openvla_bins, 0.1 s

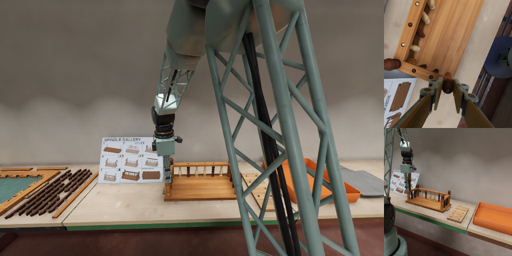R -131 259 686, 0 94 34, 26 33 -91, 27. Base. Head -21 20. Camera 1482, 0 -94 -34

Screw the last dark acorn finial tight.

128 128 128 128 157 139 0 128 128 128 128 128
